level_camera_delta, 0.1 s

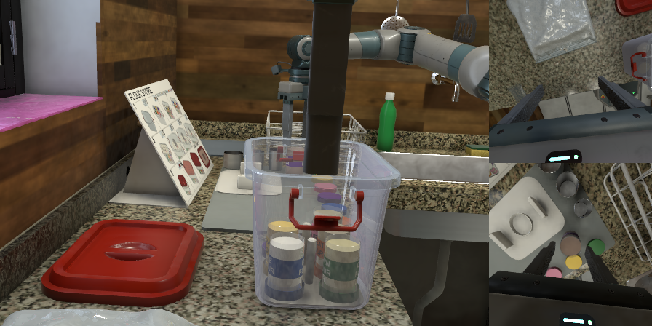R 161 276 1497, 0 100 0, 74 0 68, 70. L 69 81 445, 0 100 0, 14 0 99, 128. Base. Camera 392, 1 23 97, 100 -4 0

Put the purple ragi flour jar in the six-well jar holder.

R500516500500500500500 L500500500 B500500500
